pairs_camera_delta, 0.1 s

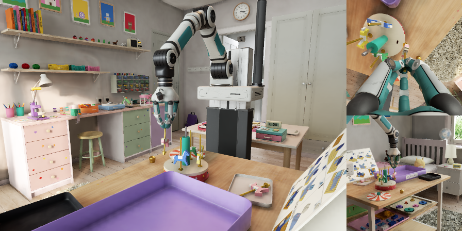R -30 35 849, 1 99 15, -46 -13 88, 0, tips 0 -6 145, 7 -2 147, 6 6 147, -5 6 150, -6 -2 149. Base. Camera 362, -1 -99 -16

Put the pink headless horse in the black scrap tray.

position x=-33 y=-13 z=-11 rotation rx=-3.2 ry=-4.9 rz=+1.9 grip=+33 thumb thumb_x=+0 thumb_y=+20 thumb_z=-15 index index_x=-32 index_y=+12 index_z=-29 middle middle_x=-22 middle_y=-29 middle_z=-32 ring ring_x=+24 ring_y=-31 ring_z=-33 little little_x=+36 little_y=+9 little_z=-31 | base forward=+0 left=+0 turn_left=+0.0
